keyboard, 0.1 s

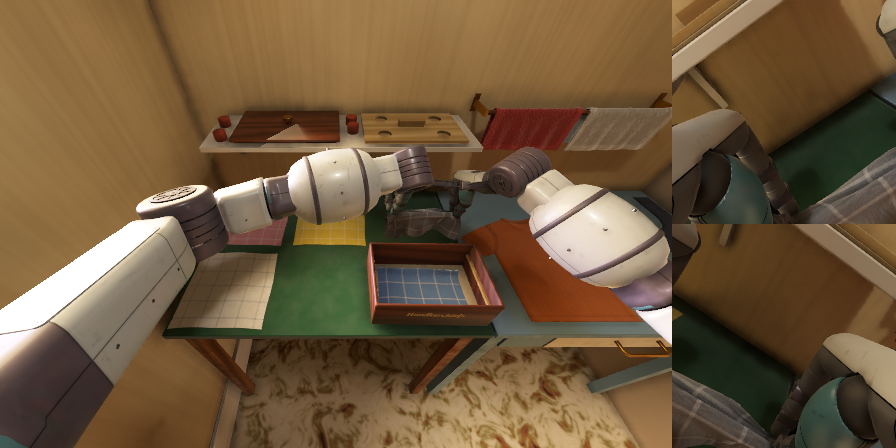R 364 528 585, 0 100 6, 0 -6 100, 0, tips 18 42 154, 26 61 154, 6 61 155. L 179 525 590, 0 100 6, 0 6 -100, 0, tips 19 -42 151, 27 -57 153, 6 -55 152. Base. Head 0 46. Camera 683, 0 72 70, 100 0 0

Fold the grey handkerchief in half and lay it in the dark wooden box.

R> a1 r8 s7 L> a1 r8 s7
